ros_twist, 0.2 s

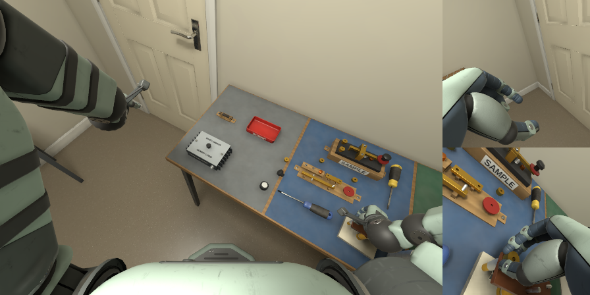R 264 -447 79, 2 0 -100, 63 -78 1, 8, tips 13 30 104, 20 47 104, 6 54 105, -8 36 47. L 541 262 329, 53 -19 -83, -56 -81 -18, 18, tips 13 -18 105, 13 -61 106, 6 -37 62, -9 -34 55. Base. Head 0 58. Camera 124 0 746, 53 0 -85, 0 -100 0

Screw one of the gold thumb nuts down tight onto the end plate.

right_twist: {linear: {x: -0.002, y: 0.001, z: 0.000}, angular: {x: 0.00, y: -0.01, z: -0.66}}
right_gripper: {position: 0.000}
right_thumb: {thumb_x: 0.000, thumb_y: 0.000, thumb_z: 0.000}
right_index: {index_x: 0.000, index_y: 0.000, index_z: 0.000}
right_middle: {middle_x: 0.000, middle_y: 0.000, middle_z: 0.000}
right_ring: {ring_x: 0.000, ring_y: 0.000, ring_z: 0.000}
left_twist: {linear: {x: -0.002, y: 0.000, z: 0.001}, angular: {x: 0.00, y: 0.00, z: 0.00}}
left_gripper: {position: 0.018}
left_thumb: {thumb_x: 0.000, thumb_y: 0.000, thumb_z: 0.000}
left_index: {index_x: 0.000, index_y: 0.000, index_z: 0.000}
left_middle: {middle_x: 0.000, middle_y: 0.000, middle_z: 0.000}
left_ring: {ring_x: 0.000, ring_y: 0.000, ring_z: 0.000}
cmd_vel: {linear: {x: 0.000, y: 0.000}, angular: {z: 0.00}}
head: {pan: 0.00, tilt: 0.00}
